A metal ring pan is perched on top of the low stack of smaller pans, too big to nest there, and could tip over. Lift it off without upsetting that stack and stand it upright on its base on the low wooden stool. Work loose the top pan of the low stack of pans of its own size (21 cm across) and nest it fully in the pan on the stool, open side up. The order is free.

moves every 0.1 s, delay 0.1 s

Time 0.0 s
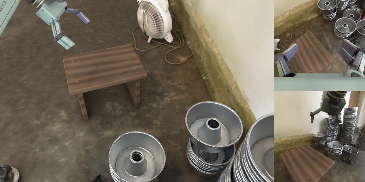C547 R448622434567573487468513406120e389596355

hold
R502501498
R506502495500501500460
R514504489501502499460
R524506482501502498460
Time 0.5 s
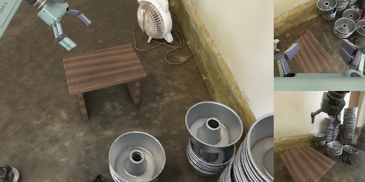C547 R449622433567573487468513406117e389596354

R533509476502503498460
R537511472502504498460
R539511470502505498460
R541511468502505497460
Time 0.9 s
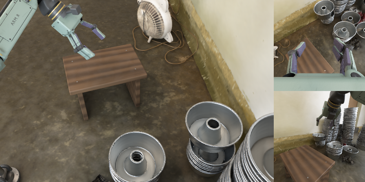C547 R464627421568572485463517409080e394600347

R541512468502505497461
R542512467502505497500
R541511469502504497500
R541511469503504497500
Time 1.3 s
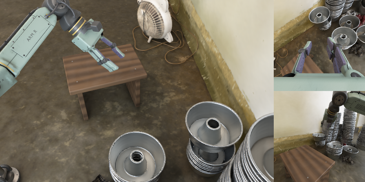C547 R482632407570569482457521412043e400603339

R541511468503505498500
R541512468502505498500
R540511470502504497500e504501494
R541511468502504497500
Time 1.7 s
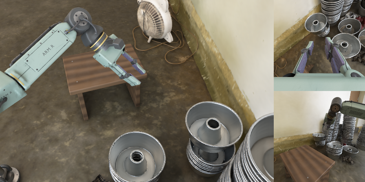C547 R498636396571568480452525416036e404605333

R539511470502504497500
R540511469502504497500
R541512468502504497500
R541512469503504497500
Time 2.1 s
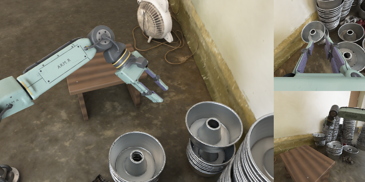C547 R518641380572565477448530420036e407605333

R541513469503504497500
R540514470502504498500e511495517
R537517472501503498500e513494519
R532521476501502498500
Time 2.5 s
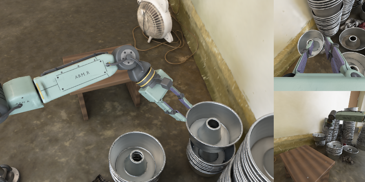C547 R536648366572564475443534425036e411603338

R527522479
R520519486
R512512493
R505506498
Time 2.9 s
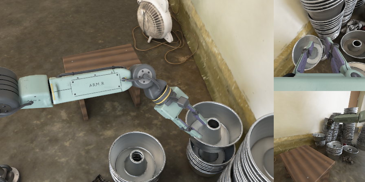C547 R546656358573563474443536426036e418601343

R502502500
hold
R500500501
hold
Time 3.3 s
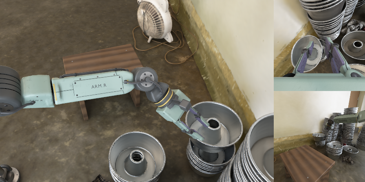C547 R547657358573563474443536426036e419600344

hold
R501502500
R503506499500499500500
R508513498500497500500
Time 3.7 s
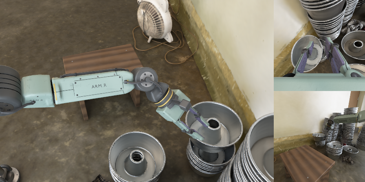C547 R548658358573563474443536426036e419600344

R514522497500495500500
R515528497500495500500
R513529499500496500500
R510529502500497500500
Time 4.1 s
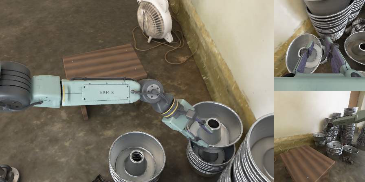C547 R553666357574563478447536423036e425598345

R507527504
R505525505
R504523505
R503517504
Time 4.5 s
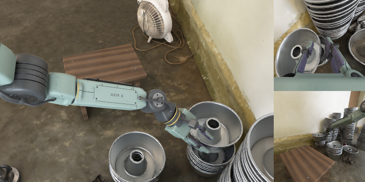C547 R556678358575563480449536422036e436594347

R502511503
R501506502
hold
hold
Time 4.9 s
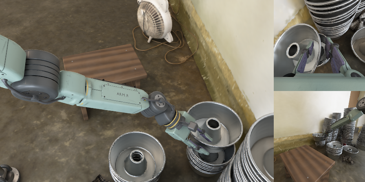C547 R557683359575563480449536421036e444590346

R500499500500499500464
hold
R500500500500500500500
hold
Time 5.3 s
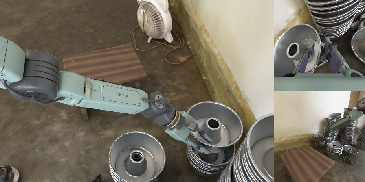C547 R557683359575563481450536421026e443590346

hold
hold
hold
hold
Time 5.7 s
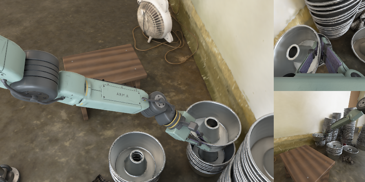C547 R557683360575563481450536421008e443590346

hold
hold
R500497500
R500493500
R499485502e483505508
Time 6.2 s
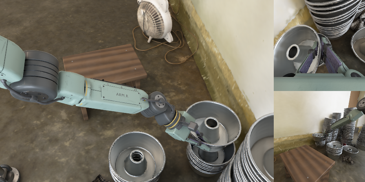C547 R557683359575563481450536421007e442591346

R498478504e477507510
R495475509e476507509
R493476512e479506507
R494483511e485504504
